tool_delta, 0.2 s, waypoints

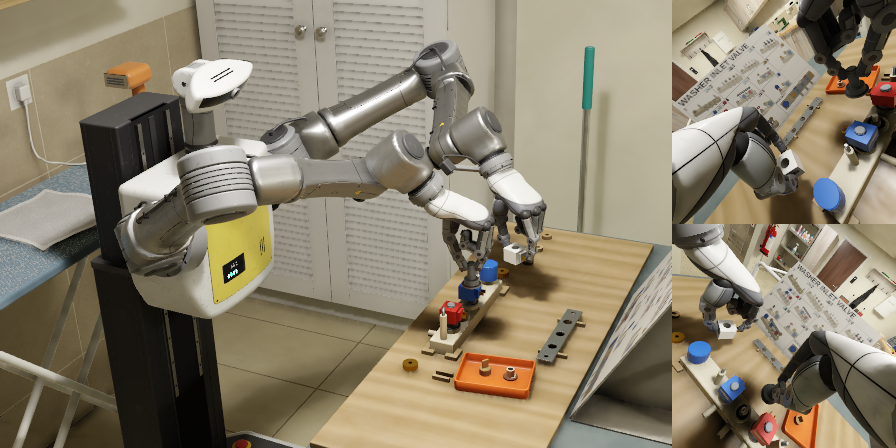R 188 800 1543, 6 100 -1, 98 -6 -19, 2, tips 16 37 134, 17 61 135, 7 49 68, -11 46 60. L 288 841 1664, 4 100 -4, -62 5 79, 23, tips 14 -24 134, 16 -78 135, 7 -48 70, -11 -46 61. Base. Camera 954, -2 42 91, 100 6 0

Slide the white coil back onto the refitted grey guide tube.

R513482512501500500498t501513496i502488495m500499501r500500500 L520520484499500503485t500493499i501506499m500500500r500501501 B500500500
